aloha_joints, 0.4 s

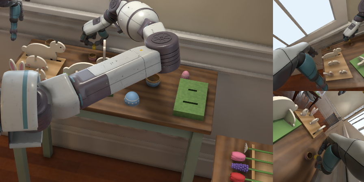R joints -32 111 60 88 133 -57 -86, 774 -440 74, 27 -2 -96, 9 100 1, 0, tips 25 43 133, 27 70 135, 9 54 84. L joints 146 20 -81 118 77 -98 93, 595 -129 283, 0 0 -100, -100 7 0, 119, tips 22 14 152, 30 -130 154, 6 -130 154. Torso joints 277. Base. Camera -880 -335 1170, 76 -15 -64, -14 -99 7
[2.545, 0.341, -1.407, 2.060, 1.339, -1.710, 1.617, 1.00, 0.022, 0.014, 0.152, 0.030, -0.130, 0.154, 0.006, -0.130, 0.154, -0.553, 1.944, 1.054, 1.539, 2.320, -1.003, -1.499, 0.00, 0.025, 0.043, 0.133, 0.027, 0.070, 0.135, 0.009, 0.054, 0.084, 0.277, 0.000, 0.000, 0.000]

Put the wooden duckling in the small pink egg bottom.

[2.545, 0.340, -1.407, 2.061, 1.339, -1.711, 1.617, 1.00, 0.022, 0.014, 0.152, 0.030, -0.130, 0.154, 0.006, -0.130, 0.154, -0.553, 1.946, 1.056, 1.537, 2.326, -1.016, -1.510, 0.00, 0.025, 0.046, 0.132, 0.028, 0.068, 0.134, 0.009, 0.054, 0.085, 0.277, 0.000, 0.000, 0.000]
